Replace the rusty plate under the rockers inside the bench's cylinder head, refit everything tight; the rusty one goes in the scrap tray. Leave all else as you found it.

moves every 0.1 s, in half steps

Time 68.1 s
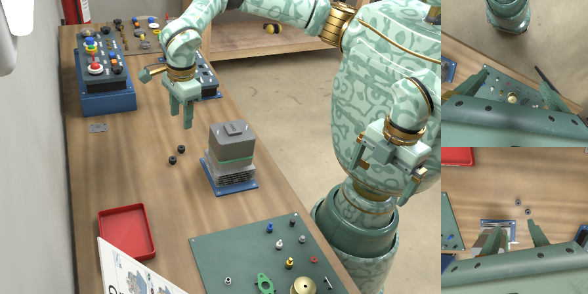C540 R485642444500600500445500583054e510584512 L589638389500600500560500420110e640566340

R597462484500518500500
R608484481500518500500
R608502481500518500500
R600512481502518499500
R575522486501518497500
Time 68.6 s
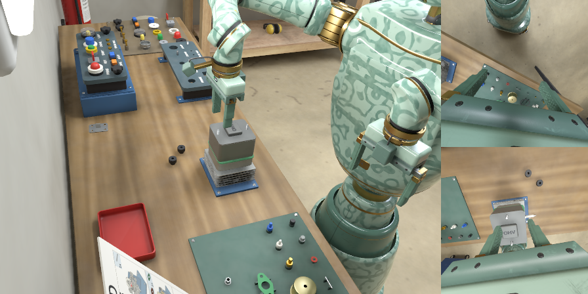C540 R511638440499600500459500591054e511582512 L589638389500600500560500420110e640566340

R542530494499516498500
R513530498499510498500
R503524501
R500516500
R503512501
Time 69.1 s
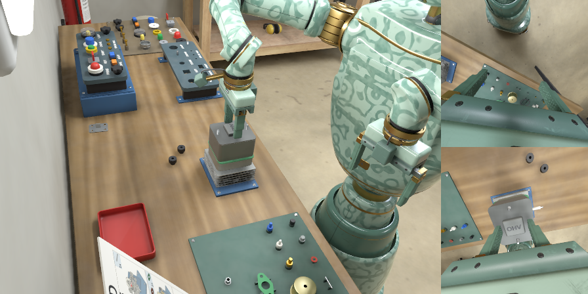C540 R516644439500600500467500594054e510586511 L589638389500600500560500420110e640566340

hold
hold
R500500500500500500460
R500500500500500500460
R500500500500500500460
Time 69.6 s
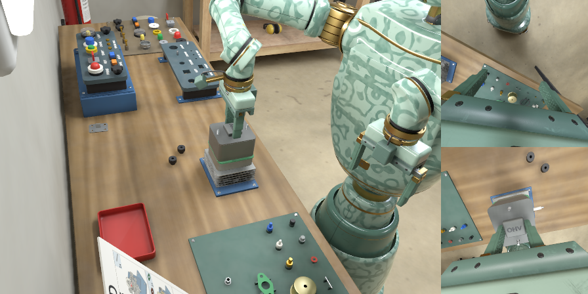C540 R516645439500600500467500594042e510586511 L589638389500600500560500420110e640566340

R501500502500500500490
R501500502500500500490
R501500502500500500490
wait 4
R500482500
R500462500
R500444500
R503438501
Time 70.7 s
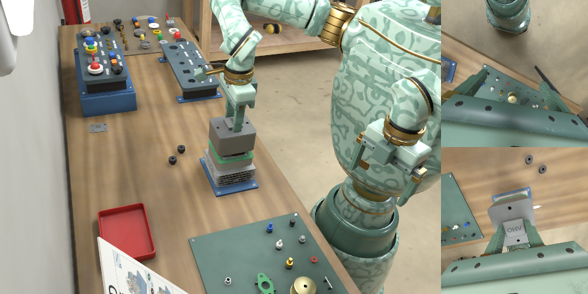C540 R516639439501600500467500594042e510583511 L589638389500600500560500420110e640566340

R502434499
R499434503
R493440522
R485450546
R473468575
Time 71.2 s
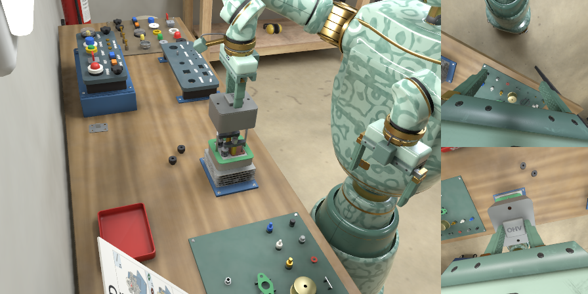C540 R514624443500600500466500594042e513576516 L589638389500600500560500420110e640566340

R466488594
R464502601
R467514599
R471538586
R477566570e520540563
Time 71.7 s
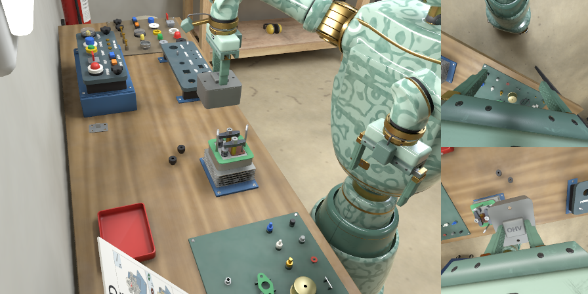C540 R505626468500600499466501594042e518581539 L589638389500600500560500420110e640566340

R482588553502500499500e515538545
R488596539
R493600529
R495602525
R497600517
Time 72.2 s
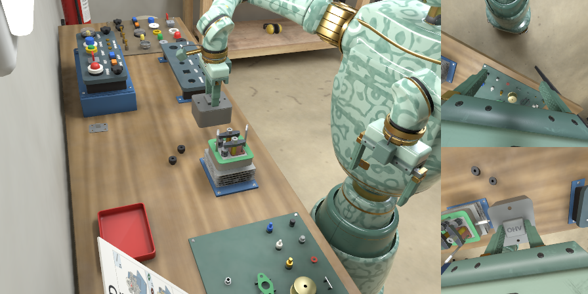C540 R502652478501600500467500594042e521592547 L589638389500600500560500420110e640566340

R498592508
R501568502
R501544502
R501524502
R501512502
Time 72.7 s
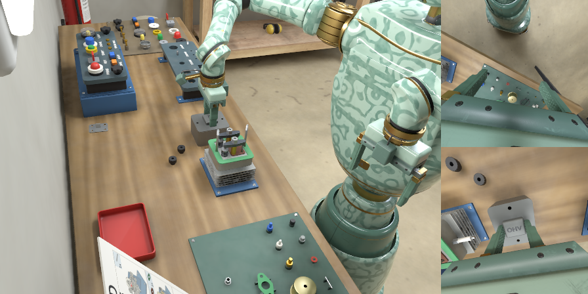C540 R501668479500600500467500594042e520597547 L589638389500600500560500420110e640566340

R502504499
hold
hold
R500498500
hold
hold
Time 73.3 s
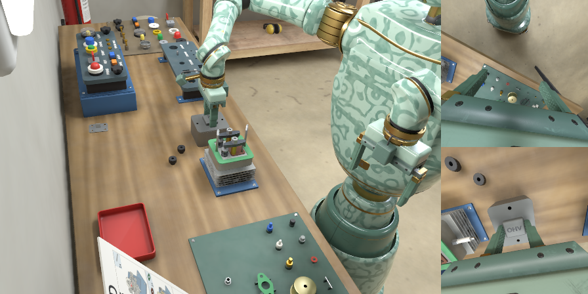C540 R501668479500600500467500594042e520597547 L589638389500600500560500420110e640566340

hold
R500500500500500500513
hold
hold
R503488501
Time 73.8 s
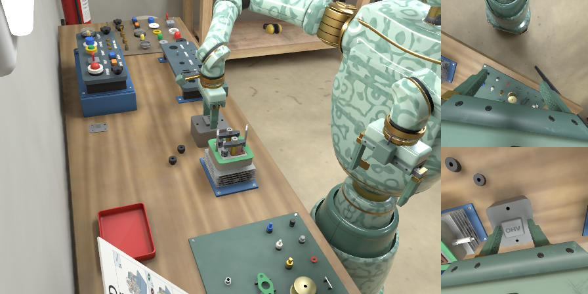C540 R501668479500600500467500594054e520597547 L589638389500600500560500420110e640566340

R503472501
R503446498500520500500
R501420494500546500500
R505404482500564500500
R511402469501570502500
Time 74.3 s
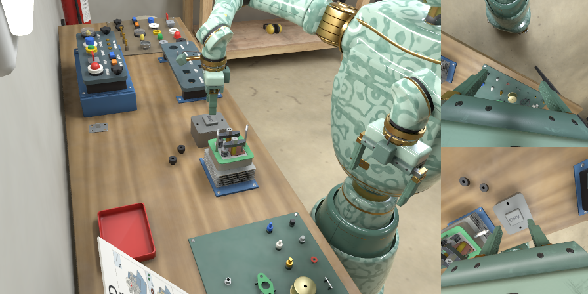C540 R502653477500600499494501600055e521594547 L589638389500600500560500420110e640566340

R519412449501570502500
R526426430500570500475e475460440
R532448414500570500500
R535466405500570500500
R536482402500570500500
